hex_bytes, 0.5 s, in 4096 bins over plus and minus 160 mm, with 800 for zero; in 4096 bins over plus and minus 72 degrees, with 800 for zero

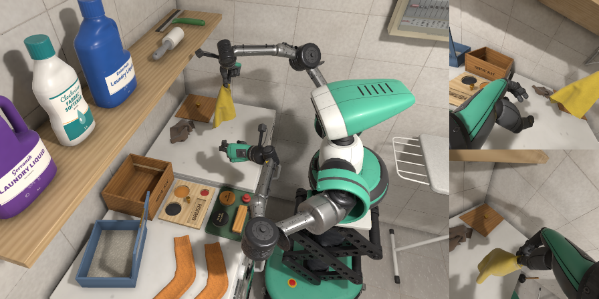R 8 688 1098, -1 100 0, 20 0 98, 0, tips 15 38 126, 24 49 125, 7 49 127, -10 43 56, -22 42 51. L 31 848 902, -14 49 86, 99 0 16, 39, tips 15 -20 124, 24 -74 126, 6 -74 125, -10 -40 66, -21 -39 60. Base. Camera 1043, 0 70 71, 100 0 0

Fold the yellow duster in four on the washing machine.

800800800800800800FFF80080080080080080080080080080080080080080080080080080080080080096C800800800800800800800800800800800800800800800800800800
